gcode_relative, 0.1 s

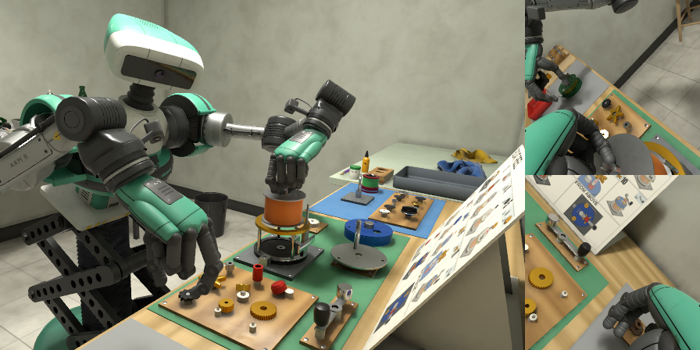R 620 -360 102, 0 0 -100, 97 26 0, 38, tips 15 20 125, 24 74 125, 6 73 125, -10 40 66, -22 39 59. L 592 -34 129, -2 -4 -100, 26 97 -5, 2, tips 18 -34 107, 18 -57 109, 6 -45 62, -10 -43 56, -22 -42 51. Base. Camera 923 -683 356, -49 83 -25, 85 52 5

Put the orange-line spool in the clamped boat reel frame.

T1 G91 G1 X0.0 Y0.0 Z0.0 A0.0 B0.0 C0.0 S38.1
T2 G91 G1 X0.1 Y0.0 Z-2.2 A0.0 B0.0 C0.0 S0.0
